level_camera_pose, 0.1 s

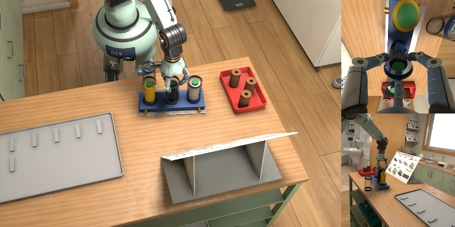R 19 1136 918, 0 100 -1, 32 0 95, 51, tips 0 -32 146, 29 17 146, -30 18 146. Base. Camera 1276, 1 83 56, 100 -1 0
R505784479500600499532500595051t500500500i500500500m500500500 B500500500

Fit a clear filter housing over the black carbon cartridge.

R505784479500600499575500566036t500524490i468484483m532481483
